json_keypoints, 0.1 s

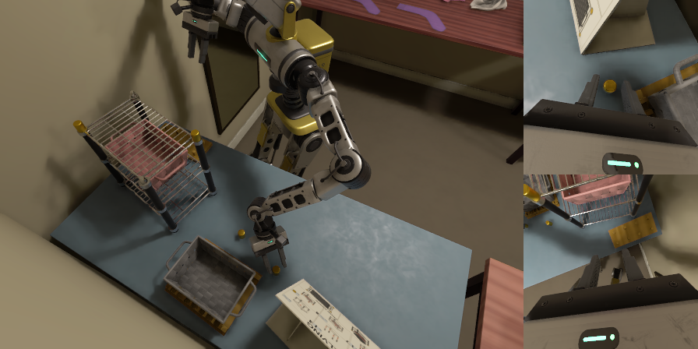R 315 -78 419, 38 17 -91, 42 -91 0, 40. L 351 552 50, 4 62 -79, 100 -7 0, 40. Base. Camera 505 795 986, -24 -51 -82, -89 45 -2
{"right": {"points": [268.5, -98.9, 528.2, 302.2, -50.8, 419.3, 327.1, -105.2, 419.5]}, "left": {"points": [346.4, 477.8, 144.6, 381.1, 549.6, 50.0, 320.9, 553.7, 50.3]}, "base": [0.0, 0.0, 0.000]}

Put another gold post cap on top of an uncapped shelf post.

{"right": {"points": [268.6, -98.9, 528.0, 302.3, -50.8, 419.1, 327.2, -105.3, 419.2]}, "left": {"points": [347.7, 477.1, 128.1, 382.5, 548.8, 33.4, 322.4, 552.9, 33.6]}}
